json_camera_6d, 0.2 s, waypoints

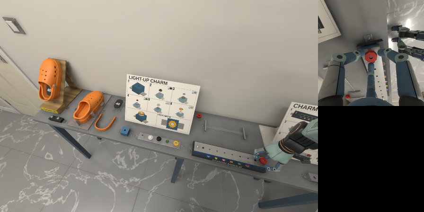R 515 266 653, 0 65 76, -84 41 -35, 37, tips 0 -26 147, 23 13 147, -23 13 146. Base. Camera 730, 0 -65 -76
{"arm": {"position": [0.515, 0.266, 0.653], "rotation": [0.539, 0.638, -0.550, -0.843, 0.405, -0.355], "gripper": 0.037, "thumb": [0.000, -0.026, 0.147], "index": [0.023, 0.013, 0.147], "middle": [-0.023, 0.013, 0.146]}, "base": [0.000, 0.000, 0.000]}

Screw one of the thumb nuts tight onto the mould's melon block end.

{"arm": {"position": [0.516, 0.266, 0.654], "rotation": [0.172, 0.744, -0.646, -0.985, 0.132, -0.110], "gripper": 0.012, "thumb": [0.000, -0.016, 0.144], "index": [0.013, 0.007, 0.144], "middle": [-0.013, 0.007, 0.144]}, "base": [0.000, 0.000, 0.000]}
